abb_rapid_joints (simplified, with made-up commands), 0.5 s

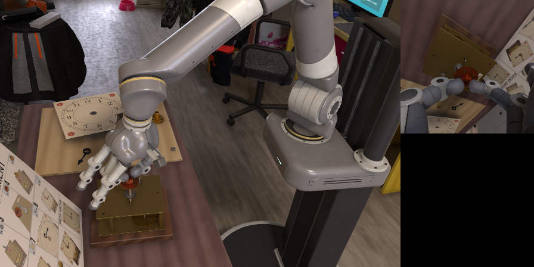R joints -33 21 -14 104 -22 60 -23, 579 154 1009, 13 -13 -98, 86 51 5, 7, tips 0 -17 158, 30 104 171, 0 13 160, -30 104 172. Torso joints 735. Base. Camera 568 834 1640, -18 -79 -59, -98 17 7
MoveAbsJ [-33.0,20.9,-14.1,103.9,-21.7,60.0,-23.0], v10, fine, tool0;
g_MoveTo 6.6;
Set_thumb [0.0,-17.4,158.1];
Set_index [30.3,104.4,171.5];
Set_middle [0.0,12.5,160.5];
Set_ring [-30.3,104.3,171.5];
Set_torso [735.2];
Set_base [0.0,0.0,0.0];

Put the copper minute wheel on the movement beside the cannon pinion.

MoveAbsJ [-33.1,22.7,-13.9,103.9,-21.6,59.2,-22.3], v40, fine, tool0;
g_MoveTo 0.0;
Set_thumb [0.0,-15.3,157.0];
Set_index [30.3,108.4,169.2];
Set_middle [0.0,9.6,159.0];
Set_ring [-30.3,108.3,169.2];
Set_base [-0.1,0.0,0.0];
